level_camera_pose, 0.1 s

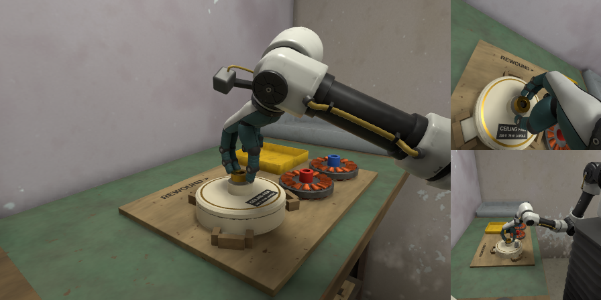R 24 191 506, -1 100 0, -52 0 86, 39, tips 15 19 124, 23 73 125, 6 74 125, -10 40 66, -22 39 59. Base. Camera 295, -1 29 96, 100 3 0
R506548376499600500448500586039t500500500i500500500m500500500r500500500l500500500 B500500500

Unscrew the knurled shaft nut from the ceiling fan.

R506548376500600500495500600039l500500499
